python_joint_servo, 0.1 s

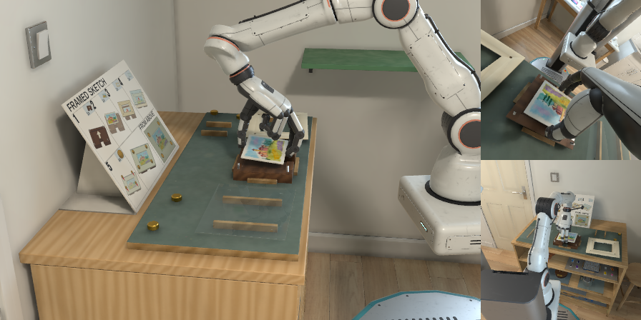R joints 12 29 81 -44 126 136, 547 -126 80, 10 -2 -99, -97 21 -11, 106, tips 22 2 177, 33 130 178, 9 129 178, -14 61 79, -31 60 73. Torso joints 380. Base. Camera 709 1332 664, -6 -92 -39, -100 7 -1
arm.servo_j([0.211, 0.514, 1.409, -0.772, 2.192, 2.373])
arm.gripper.move(0.106)
arm.move_thumb(0.022, 0.002, 0.177)
arm.move_index(0.033, 0.130, 0.178)
arm.move_middle(0.009, 0.129, 0.178)
arm.move_ring(-0.014, 0.061, 0.079)
arm.move_little(-0.031, 0.060, 0.073)
torso.move(0.380)
base.move(0.000, 0.000, 0.000)

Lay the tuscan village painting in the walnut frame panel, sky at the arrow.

arm.servo_j([0.219, 0.522, 1.426, -0.746, 2.153, 2.375])
arm.gripper.move(0.091)
arm.move_thumb(0.023, 0.011, 0.177)
arm.move_index(0.034, 0.126, 0.178)
arm.move_middle(0.009, 0.126, 0.178)
arm.move_ring(-0.014, 0.062, 0.079)
arm.move_little(-0.030, 0.059, 0.073)
